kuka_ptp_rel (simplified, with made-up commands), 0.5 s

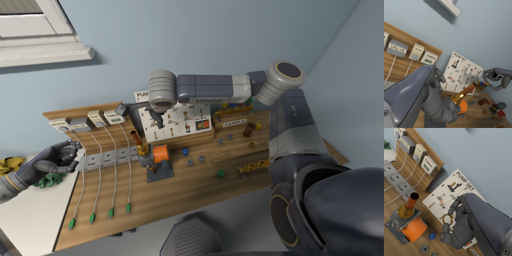R joints 18 101 -85 98 68 -79 68, 487 27 414, 0 0 -100, 96 28 0, 12, tips 17 28 107, 18 65 108, 6 45 64, -10 42 57, -22 41 52. L joints 91 31 -48 101 99 -88 21, 414 290 401, 8 -95 -30, -100 -9 0, 30, tips 16 -16 107, 16 -78 107, 6 -44 74, -10 -40 66, -22 -39 59. Torso joints 780. Base. Head -14 49. Camera 109 -18 788, 64 -16 -75, -25 -97 0

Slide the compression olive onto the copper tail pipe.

R: PTP_REL {A1 -12.40, A2 0.47, A3 -2.33, A4 -9.09, A5 -0.38, A6 -1.04, A7 2.15}
R: GRIP(0.0)
R: SET_thumb({thumb_x 1.1, thumb_y -0.2, thumb_z 0.3})
R: SET_little({little_x -0.4, little_y 1.0, little_z 0.0})
L: PTP_REL {A1 -0.02, A2 -0.04, A3 -0.04, A4 0.26, A5 -0.09, A6 0.08, A7 0.19}
L: GRIP(30.2)
